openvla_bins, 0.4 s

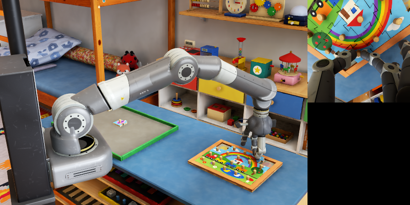R 427 210 1549, 1 92 39, -4 -39 92, 6, tips 0 -16 175, 30 96 176, 0 13 178, -30 95 177. Base. Camera 845, -2 -92 -39

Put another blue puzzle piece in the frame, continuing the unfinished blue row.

128 131 130 128 128 128 9 128 119 131 128 128 128 128 142 133 128 128 128 128 128 128
